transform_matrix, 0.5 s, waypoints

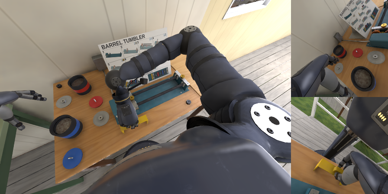R 266 -40 925, 0 0 -100, -100 8 0, 3, tips 15 33 124, 16 59 125, 6 44 71, -10 40 62, -21 39 56. L 430 301 1040, 0 0 -100, -87 50 0, 96, tips 15 12 123, 21 -106 124, 4 -106 125, -13 -107 122, -28 -104 102. Base. Camera 112 -29 1387, 47 -22 -85, -43 -90 0
right matrix: -0.076 -0.997 0.003 0.266 -0.997 0.076 0.001 -0.040 -0.002 -0.003 -1.000 0.925; gripper: 0.003; thumb: 0.015 0.033 0.124; index: 0.016 0.059 0.125; middle: 0.006 0.044 0.071; ring: -0.010 0.040 0.062; little: -0.021 0.039 0.056
left matrix: -0.501 -0.865 0.000 0.430 -0.865 0.501 0.001 0.301 -0.001 0.000 -1.000 1.040; gripper: 0.096; thumb: 0.015 0.012 0.123; index: 0.021 -0.106 0.124; middle: 0.004 -0.106 0.125; ring: -0.013 -0.107 0.122; little: -0.028 -0.104 0.102
base: 0.000 0.000 0.000

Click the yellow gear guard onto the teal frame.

right matrix: -0.076 -0.997 0.003 0.266 -0.997 0.076 0.001 -0.040 -0.002 -0.003 -1.000 0.941; gripper: 0.000; thumb: 0.017 0.050 0.118; index: 0.019 0.043 0.119; middle: 0.007 0.044 0.065; ring: -0.010 0.041 0.057; little: -0.021 0.041 0.052
left matrix: -0.494 -0.869 0.002 0.430 -0.869 0.494 -0.004 0.301 0.002 -0.003 -1.000 1.040
base: 0.000 0.000 0.001
